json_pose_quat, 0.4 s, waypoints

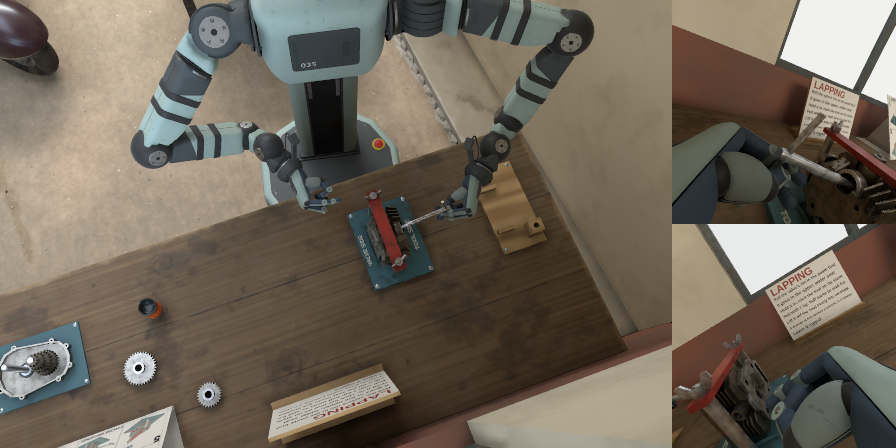R 379 -14 100, 28 95 -17, 96 -29 -1, 0, tips 17 37 67, 15 40 104, 5 37 62, -8 34 55. L 446 207 110, 19 -93 -30, -98 -18 -8, 0, tips 12 -51 97, 19 -36 103, 4 -25 95, -9 -37 46. Base. Camera 834 -45 1335, -31 2 -95, 13 99 -2
{"right": {"position": [0.379, -0.014, 0.100], "rotation": [0.389, -0.616, -0.453, -0.514], "gripper": 0.000, "thumb": [0.017, 0.037, 0.067], "index": [0.015, 0.040, 0.104], "middle": [0.005, 0.037, 0.062], "ring": [-0.008, 0.034, 0.055]}, "left": {"position": [0.446, 0.207, 0.110], "rotation": [0.355, 0.603, -0.534, 0.474], "gripper": 0.000, "thumb": [0.012, -0.051, 0.097], "index": [0.019, -0.036, 0.103], "middle": [0.004, -0.025, 0.095], "ring": [-0.009, -0.037, 0.046]}, "base": [0.000, 0.000, 0.000]}

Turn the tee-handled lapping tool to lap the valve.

{"right": {"position": [0.378, -0.013, 0.101], "thumb": [0.018, 0.037, 0.068]}, "left": {"position": [0.437, 0.208, 0.116], "rotation": [0.519, 0.764, -0.247, 0.293], "thumb": [0.020, -0.072, 0.081], "index": [0.014, -0.021, 0.094], "middle": [0.003, -0.023, 0.094], "ring": [-0.009, -0.036, 0.047]}}
